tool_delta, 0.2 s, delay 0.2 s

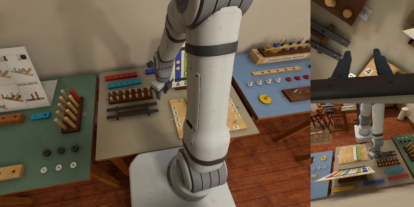R 34 619 468, 0 100 0, 68 0 74, 42. Base. Camera 675, 0 83 55, 100 0 0

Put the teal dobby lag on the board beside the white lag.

R561484500501500465500
